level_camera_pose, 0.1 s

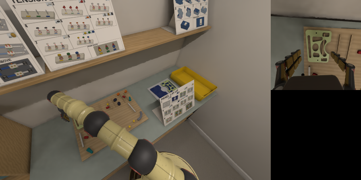R -511 793 370, 1 100 1, 79 -1 61, 112. Base. Camera 903, 1 77 64, 100 -1 0
R372698343501600501579499561112 B500500500

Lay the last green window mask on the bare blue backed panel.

R373700342
